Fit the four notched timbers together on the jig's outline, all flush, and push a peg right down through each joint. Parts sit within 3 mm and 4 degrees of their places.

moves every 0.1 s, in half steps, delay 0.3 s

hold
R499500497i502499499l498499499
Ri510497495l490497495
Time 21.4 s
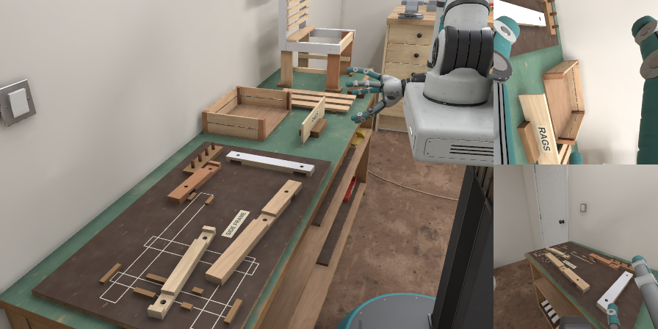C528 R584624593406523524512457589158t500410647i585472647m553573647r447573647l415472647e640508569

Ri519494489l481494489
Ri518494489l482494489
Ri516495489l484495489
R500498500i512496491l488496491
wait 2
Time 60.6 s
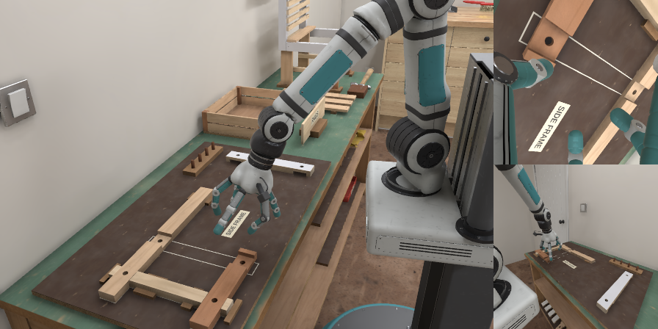C528 R490654474459591492434477572080t500452646i611464631m528539646r472538646l388464630e590531491

R528500627499540491500
R530500628500540494500
R530500628500540496500
R530500628501540498500
R530500628501540498500
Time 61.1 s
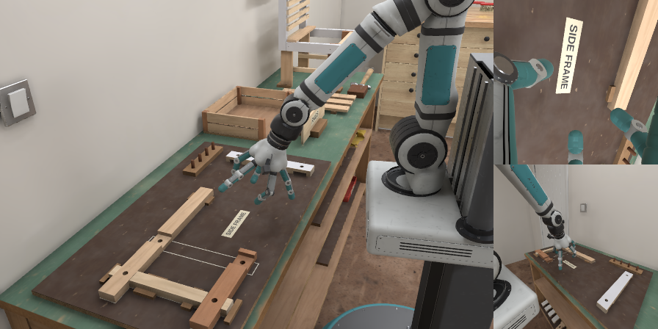C528 R499654508455589506467477592080t500452646i613464629m528539646r472539646l388463629e602530492

R530500628500540496500
R530500628492540486500
R529498630487540478500
R526498631481540472500
R525502629477538470500
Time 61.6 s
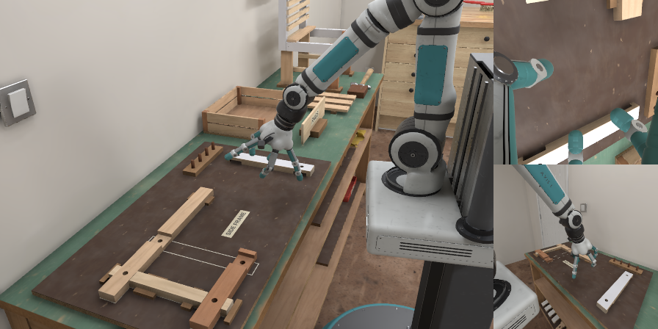C528 R508654543462591519502480598080t500452646i613464629m528539646r472539646l388463629e599530493

R525516618475536470500
R522532602476532472500
R514552571482522480500
R508564541490512488500
R505552517
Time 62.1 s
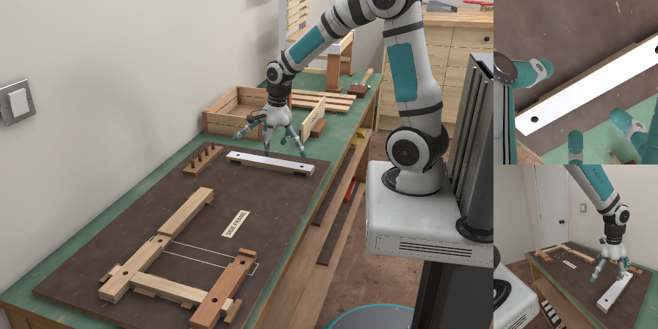C528 R516657576492599507534497594080t500452646i613464629m528539646r472539646l388463629e582534510

R501530503
R503510499500500500500
hold
R500498500
hold
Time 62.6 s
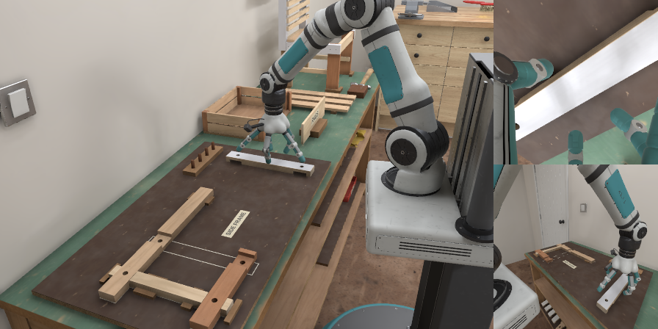C528 R518669584500600500541500591080t500452646i613464629m528539646r472539646l388463629e571542525

hold
hold
hold
R501500496
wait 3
R502514501t500503500m499498500r502498500
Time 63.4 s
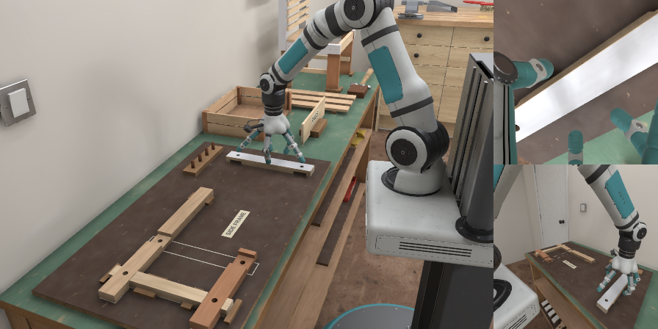C528 R517670584500600499541500591080t500452646i613464629m528539646r472539646l388463629e570542525

R500528500502500501500t500506500m497495500r504495500
R501528498t500509500m495492500r506493500
R503520499t500511500m493491500r506491500
R503510499t500511500m493491500r506491500
Rt500511500m493491500r506491500
Rt500511500m494491500r507491500
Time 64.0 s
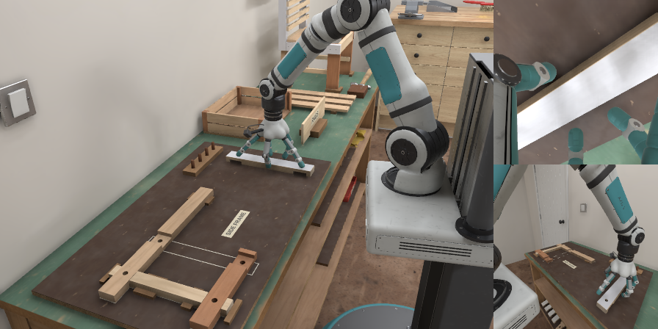C528 R517674584500600500541500591070t500457646i613464629m525535646r475535646l388463629e569544527

Rt500501499m500499499r501500499
Rt500512493i496501503m495492495r505492495l503501503
Rt500523486i494501505m489483489r510483489l505502504
R503490499t500528484i494502505m486479488r513479488l506502505
R503474499501500503500i494502505m488480489r511480489l506502505
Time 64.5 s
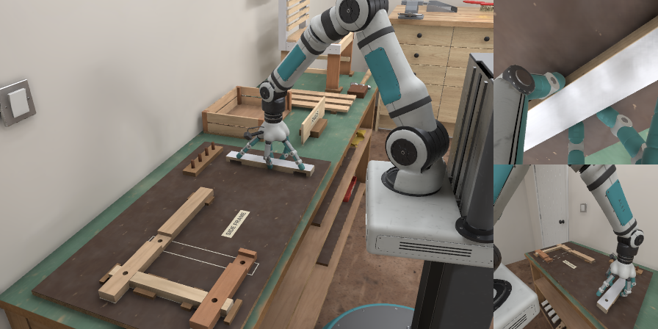C528 R517676584500600500541500591047t500468647i613464629m518526647r482526647l388463629e568544528

R501448496t500527485i494502505m490479490r510479490l506502505
R497426490501500503500i494502504m493479490r508479490l506502504
R488430468501500503500i494502504r507479490l506502504
R478448443501500503500i494502504m494478489l506502504
R466470417i493502504l506502504
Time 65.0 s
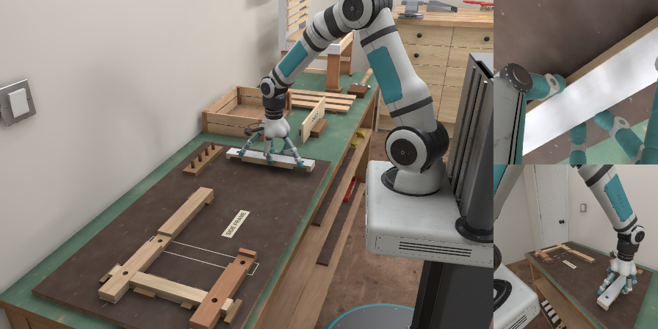C528 R517670583499600501541500591042t500470645i605466636m514525644r486525644l395466635e571542525

R458488395t500528484i493502504r506478489l506502504
R451498384i493502504m494478489l507502504
R450500380i494502503r505477489l507503504
R450498380
R450498380i496502502m495477489r504477490
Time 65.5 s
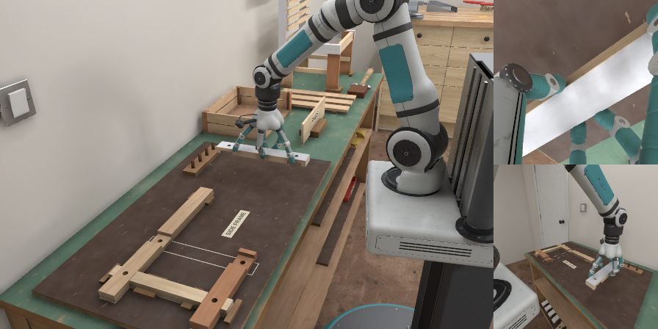C528 R510659565497600502541499591042t500470645i596469641m514525645r486525644l403468641e575536512

R449498379
R449498379
R448498381497498501500m496477490r503477490l503503502
R450498381
R450500380t500529483m497477489r502476490
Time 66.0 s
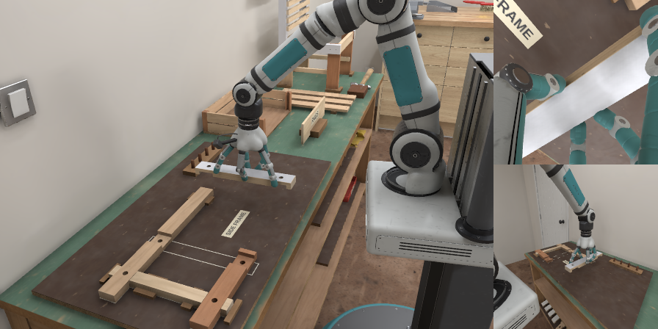C528 R495659532498600502541499591042t500470645i592469643m515524645r486525644l408468643e573535502

R449500379
R448498381
R450498381r501476490
R455504392499498502500
R462512407t500528484m498477490r500476491
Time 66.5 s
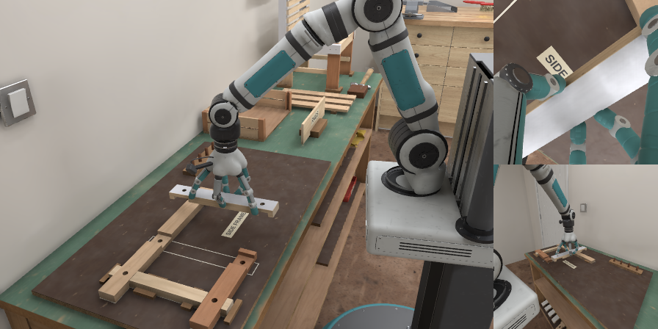C528 R481659498498600502541499591042t500470645i592469643m515524645r486525645l409469644e565537494

R474530437
R485544467
R494540487t500529483m499477490r499476490
R499524497
R502508501
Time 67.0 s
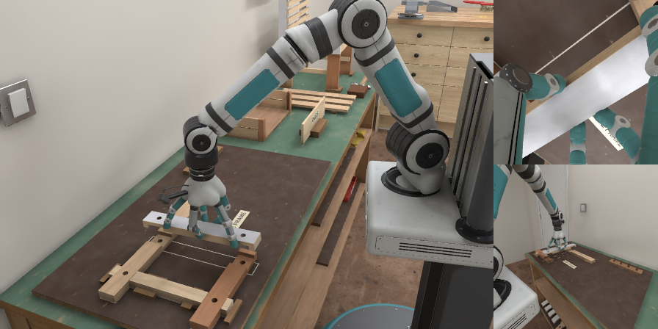C528 R469663471498600503540499592042t500470645i592469643m515524645r485525645l409469644e554543484

Rt500528484m500476490r498475490
R503498503
hold
Rm501477490r497475490
hold
